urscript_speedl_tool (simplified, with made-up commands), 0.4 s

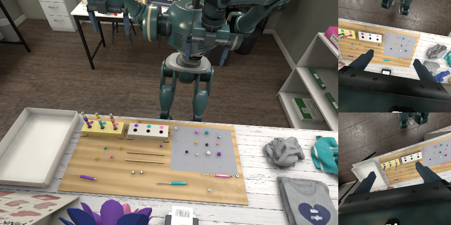R -204 361 693, 0 100 0, 99 0 -14, 110. L 138 396 572, 0 100 0, 99 0 -14, 110. Base. Camera 1647, 3 77 64, 100 -3 0

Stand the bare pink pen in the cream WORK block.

right: speedl(in_tool([0.000, 0.000, 0.000, 0.00, 0.00, 0.00]), a=5)
right: rq_move(0)
left: speedl(in_tool([0.000, 0.000, 0.000, 0.00, 0.00, 0.00]), a=5)
left: rq_move(0)
set_base([0.164, -0.154, 0.078])
